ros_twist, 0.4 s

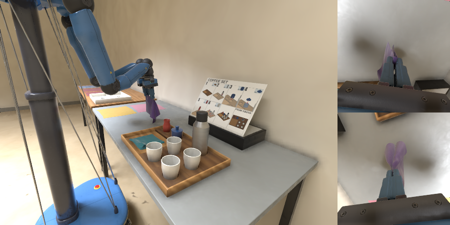R 492 -42 1001, 16 -1 -99, -99 5 -16, 2. L 498 64 1001, 17 -1 -99, 98 -6 17, 9. Base. Camera -16 -1034 1233, 52 80 -30, 84 -54 2

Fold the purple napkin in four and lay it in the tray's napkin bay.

right_twist: {linear: {x: 0.014, y: -0.019, z: 0.002}, angular: {x: -0.01, y: -0.03, z: 0.12}}
right_gripper: {position: 0.000}
left_twist: {linear: {x: 0.002, y: -0.018, z: 0.004}, angular: {x: -0.01, y: -0.01, z: 0.11}}
left_gripper: {position: 0.005}
cmd_vel: {linear: {x: 0.000, y: 0.000}, angular: {z: 0.000}}
